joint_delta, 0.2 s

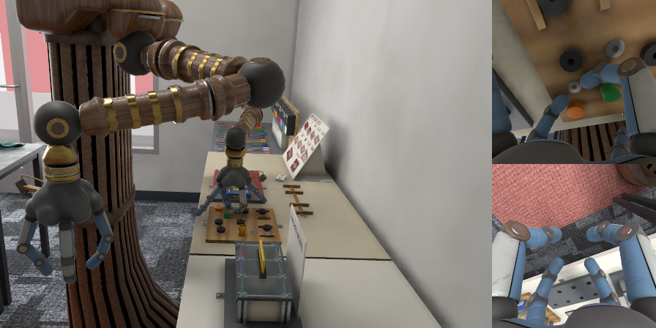R joints 37 87 103 122 100 81 0, 48 -721 198, 0 0 -100, 94 34 0, 60, tips 0 -40 179, 40 0 179, 0 40 179, -40 0 179. L joints 29 65 -119 124 -127 82 45, 379 -5 19, -1 0 -100, 51 -86 0, 33, tips 0 27 163, 146 0 158, 0 -26 163, -143 0 160. Torso joints 463. Base. Camera 349 -1459 644, 5 96 -29, 100 -3 5

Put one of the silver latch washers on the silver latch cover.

R500500500500500500500499t500500500i500500501m500500501r500500501 L498497494496491498503501t500500500i501500500m500500500r496500496 B500500500
